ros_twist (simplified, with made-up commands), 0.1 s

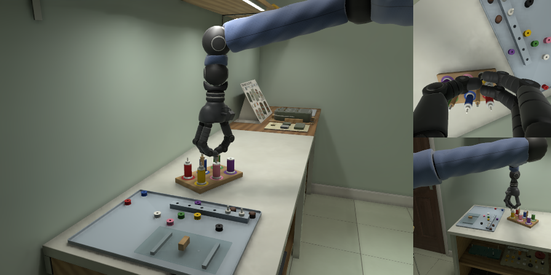R 742 -606 133, 1 3 -100, 56 83 3, 0, tips 0 -11 158, 15 9 160, -15 7 159. Base. Camera 408 299 450, 36 -90 -26, -93 -37 -1

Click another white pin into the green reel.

twist: {linear: {x: 0.077, y: -0.222, z: 0.061}, angular: {x: 0.00, y: 0.00, z: 0.00}}
gripper: {position: 0.000}
thumb: {thumb_x: 0.000, thumb_y: 0.000, thumb_z: 0.000}
index: {index_x: 0.000, index_y: -0.011, index_z: 0.000}
middle: {middle_x: 0.000, middle_y: -0.010, middle_z: -0.001}
cmd_vel: {linear: {x: 0.000, y: 0.000}, angular: {z: 0.00}}
